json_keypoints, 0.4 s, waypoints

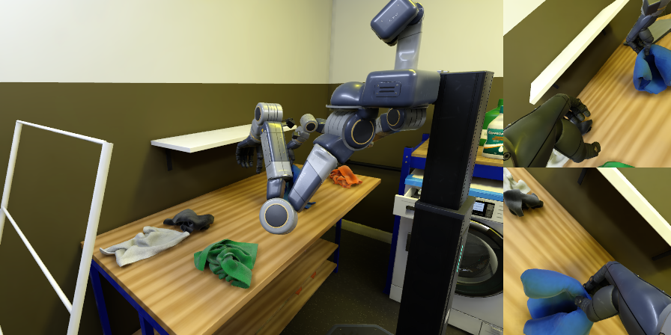R 530 -72 993, -8 -2 -100, 96 28 -9, 0, tips 24 34 123, 22 52 126, 4 45 125, -11 42 119, -28 49 109. L 413 255 1091, 9 -3 -100, -96 27 -9, 51, tips 15 -14 125, 21 -79 125, 4 -80 126, -12 -79 121, -27 -82 109. Base. Camera -262 884 1354, 71 -65 -28, -68 -73 -3
{"right": {"points": [540.6, -69.4, 1112.4, 520.9, -75.1, 993.7, 540.0, -69.5, 992.0], "thumb": [24.4, 34.0, 123.0], "index": [21.8, 52.1, 126.2], "middle": [4.3, 45.4, 124.8], "ring": [-11.3, 42.0, 119.1], "little": [-27.9, 49.3, 109.2]}, "left": {"points": [402.9, 258.6, 1210.3, 379.7, 265.0, 1087.6, 447.3, 245.9, 1094.1], "thumb": [15.2, -14.0, 124.6], "index": [20.9, -79.4, 125.3], "middle": [3.8, -79.8, 125.5], "ring": [-12.1, -79.5, 121.4], "little": [-27.4, -81.9, 109.1]}, "base": [0.0, 0.0, 0.000]}

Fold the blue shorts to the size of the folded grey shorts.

{"right": {"points": [571.4, -66.6, 1081.5, 551.9, -72.2, 962.8, 571.0, -66.6, 961.1], "thumb": [21.7, 74.2, 100.5], "index": [17.1, 22.4, 110.3], "middle": [5.1, 34.8, 118.2], "ring": [-11.7, 41.2, 119.1], "little": [-27.8, 49.3, 109.2]}, "left": {"points": [402.9, 259.1, 1210.3, 379.6, 265.2, 1087.5, 447.6, 245.8, 1094.1], "thumb": [15.1, -14.1, 124.6], "index": [21.0, -79.3, 125.3], "middle": [3.7, -80.0, 125.5], "ring": [-12.4, -79.0, 121.6], "little": [-27.0, -81.9, 108.9]}, "base": [0.1, -0.3, 0.000]}
